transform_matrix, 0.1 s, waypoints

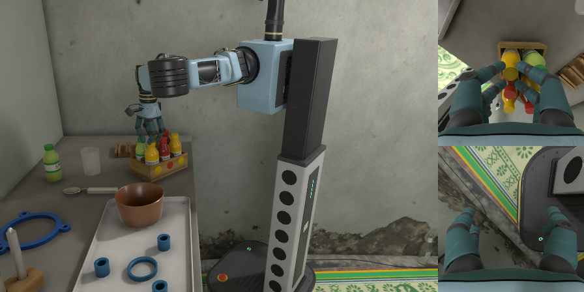R -9 -257 431, -25 0 -97, 0 100 0, 112, tips 19 -66 131, 19 66 131, -19 66 131, -19 -66 131. L 320 347 950, -1 0 -100, 100 -8 -1, 16, tips 19 16 130, 19 -16 130, -19 -15 130, -19 15 130. Base. Camera -468 1078 1359, 52 -77 -38, -82 -57 3
right matrix: -0.969 -0.001 -0.245 -0.009 -0.001 1.000 0.000 -0.257 0.245 0.000 -0.969 0.431; gripper: 0.112; thumb: 0.019 -0.066 0.131; index: 0.019 0.066 0.131; middle: -0.019 0.066 0.131; ring: -0.019 -0.066 0.131
left matrix: 0.079 0.997 -0.008 0.320 0.997 -0.079 0.002 0.347 0.001 -0.009 -1.000 0.950; gripper: 0.016; thumb: 0.019 0.016 0.130; index: 0.019 -0.016 0.130; middle: -0.019 -0.015 0.130; ring: -0.019 0.015 0.130
base: 0.000 0.000 0.000

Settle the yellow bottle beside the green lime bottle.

right matrix: -0.969 -0.001 -0.245 -0.010 -0.001 1.000 0.001 -0.257 0.245 0.001 -0.969 0.431
left matrix: 0.080 0.997 0.001 0.321 0.997 -0.080 -0.004 0.345 -0.004 0.001 -1.000 0.930; gripper: 0.015; thumb: 0.019 0.016 0.131; middle: -0.019 -0.013 0.130; ring: -0.019 0.014 0.130
